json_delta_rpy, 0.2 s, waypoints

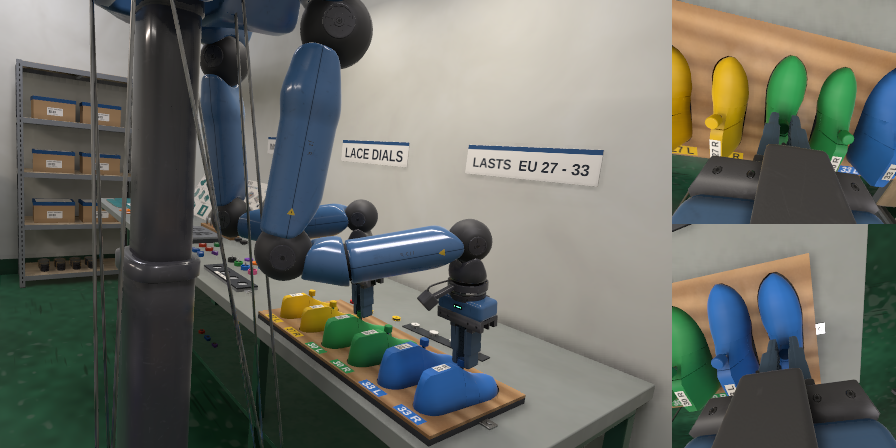R 331 -358 93, 14 -1 -99, -2 -100 1, 16. L 329 -70 89, 13 -2 -99, -2 -100 2, 16. Base. Camera -353 -818 436, 61 78 -15, 80 -60 9

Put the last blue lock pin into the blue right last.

{"right": {"position": {"x": 0.2, "y": -0.2, "z": -0.1}, "rotation": {"roll": 0.0, "pitch": 0.1, "yaw": 0.0}, "grip": 0.30}, "left": {"position": {"x": 0.0, "y": 0.9, "z": -1.2}, "rotation": {"roll": 0.1, "pitch": 0.0, "yaw": 0.0}, "grip": 0.30}, "base": {"forward": 0.1, "left": 0.0, "turn_left": 0.0}}
